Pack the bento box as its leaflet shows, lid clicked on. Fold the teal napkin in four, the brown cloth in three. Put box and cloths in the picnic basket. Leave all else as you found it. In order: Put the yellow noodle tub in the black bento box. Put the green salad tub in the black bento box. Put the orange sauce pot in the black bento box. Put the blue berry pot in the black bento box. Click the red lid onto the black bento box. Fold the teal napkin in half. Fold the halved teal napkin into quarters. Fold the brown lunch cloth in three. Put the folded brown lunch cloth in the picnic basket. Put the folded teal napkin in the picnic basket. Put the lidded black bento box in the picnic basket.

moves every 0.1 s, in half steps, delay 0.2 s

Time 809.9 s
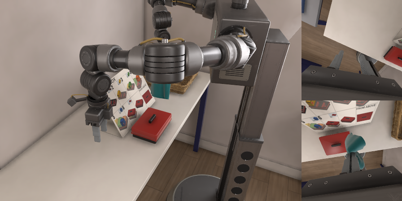C533 R518673584500600500547500588003e513579639 L460659433500600500523500597050e511574405

R514514636500558500500
R514514636502558501500
R511514637502558501500
R511514637503558499500
R512514640501558498500e623512587
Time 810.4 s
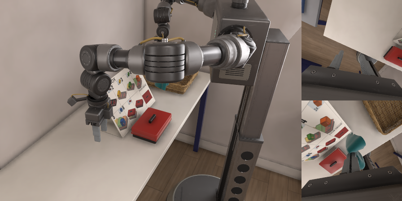C533 R521676614500600500580500560003e531582665 L460659433500600500523500597050e511574405

R513514638500558500500e619508571
R512514636502558501500
R511514637502558501500
R511514637502558501500
R511514637502558501500
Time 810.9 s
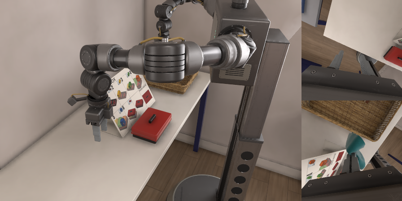C533 R524680651500600500599500511003e565586687 L460659434500600500523500597050e511574405

R511514637502558501500
R510514626502552501500
R510512608500544500500
R505506575502532501500
R502504547502522501500e506496501 Le500502500
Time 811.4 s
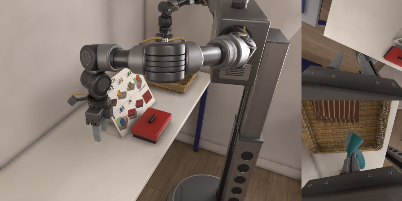C533 R527684682500600500594500467003e581590692 L460659434500600500523500597050e511574405

R501502522
R498500508500504500500
R500498500
hold
hold
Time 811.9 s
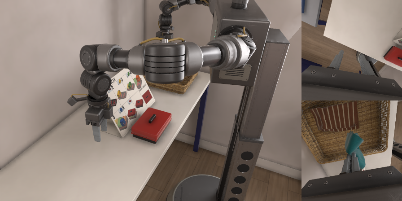C533 R527684689500600500591500457003e582589692 L460659433500600500523500597050e511574405

hold
hold
R499498497
hold
R499500497
